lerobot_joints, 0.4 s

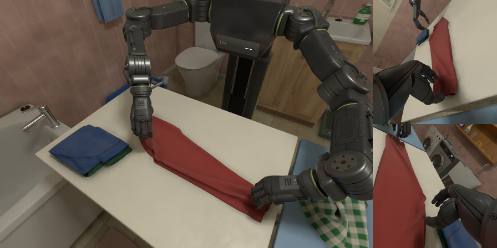R joints 90 28 -98 77 82 -44 15, 644 -56 83, 4 2 -100, 78 62 4, 34, tips 13 16 104, 18 62 105, 4 63 105, -11 63 103, -23 65 91. L joints 70 42 -59 42 106 -77 -82, 633 340 46, 10 -3 -99, -30 95 -6, 34, tips 12 -16 104, 18 -63 105, 3 -62 105, -10 -63 102, -23 -64 92. Torso joints 639. Base. Camera 923 292 540, -57 -41 -71, -57 82 -2
{"right_j1.pos": 89.8, "right_j2.pos": 28.3, "right_j3.pos": -97.5, "right_j4.pos": 77.3, "right_j5.pos": 81.7, "right_j6.pos": -43.7, "right_j7.pos": 14.8, "right_grip.pos": 42, "right_thumb_x.pos": 12.5, "right_thumb_y.pos": 16.4, "right_thumb_z.pos": 104.1, "right_index_x.pos": 17.5, "right_index_y.pos": 62.2, "right_index_z.pos": 104.9, "right_middle_x.pos": 3.7, "right_middle_y.pos": 63.0, "right_middle_z.pos": 105.0, "right_ring_x.pos": -10.8, "right_ring_y.pos": 62.9, "right_ring_z.pos": 102.6, "right_little_x.pos": -23.4, "right_little_y.pos": 64.5, "right_little_z.pos": 91.4, "left_j1.pos": 70.2, "left_j2.pos": 41.6, "left_j3.pos": -59.4, "left_j4.pos": 42.0, "left_j5.pos": 106.4, "left_j6.pos": -77.4, "left_j7.pos": -82.4, "left_grip.pos": 42, "left_thumb_x.pos": 12.2, "left_thumb_y.pos": -16.1, "left_thumb_z.pos": 104.3, "left_index_x.pos": 18.1, "left_index_y.pos": -62.6, "left_index_z.pos": 105.2, "left_middle_x.pos": 3.5, "left_middle_y.pos": -62.3, "left_middle_z.pos": 105.0, "left_ring_x.pos": -10.4, "left_ring_y.pos": -63.0, "left_ring_z.pos": 101.8, "left_little_x.pos": -23.2, "left_little_y.pos": -64.3, "left_little_z.pos": 91.9, "t1.pos": 638.9, "forward.pos": 0.0, "left.pos": 0.0, "turn_left.pos": 0.0}

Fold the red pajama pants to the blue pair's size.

{"right_j1.pos": 83.7, "right_j2.pos": 36.3, "right_j3.pos": -88.8, "right_j4.pos": 77.3, "right_j5.pos": 101.8, "right_j6.pos": -48.3, "right_j7.pos": -24.9, "right_grip.pos": 42, "right_thumb_x.pos": 12.6, "right_thumb_y.pos": 16.2, "right_thumb_z.pos": 104.1, "right_index_x.pos": 17.5, "right_index_y.pos": 62.2, "right_index_z.pos": 104.8, "right_middle_x.pos": 3.7, "right_middle_y.pos": 63.0, "right_middle_z.pos": 104.9, "right_ring_x.pos": -10.8, "right_ring_y.pos": 63.0, "right_ring_z.pos": 102.5, "right_little_x.pos": -23.3, "right_little_y.pos": 64.7, "right_little_z.pos": 91.4, "left_j1.pos": 71.2, "left_j2.pos": 38.8, "left_j3.pos": -59.2, "left_j4.pos": 35.1, "left_j5.pos": 107.2, "left_j6.pos": -79.3, "left_j7.pos": -82.6, "left_grip.pos": 42, "left_thumb_x.pos": 12.4, "left_thumb_y.pos": -15.9, "left_thumb_z.pos": 104.3, "left_index_x.pos": 18.1, "left_index_y.pos": -62.7, "left_index_z.pos": 105.1, "left_middle_x.pos": 3.5, "left_middle_y.pos": -62.4, "left_middle_z.pos": 104.9, "left_ring_x.pos": -10.4, "left_ring_y.pos": -63.1, "left_ring_z.pos": 101.8, "left_little_x.pos": -23.2, "left_little_y.pos": -64.5, "left_little_z.pos": 91.9, "t1.pos": 638.9, "forward.pos": 0.0, "left.pos": 0.0, "turn_left.pos": 0.0}
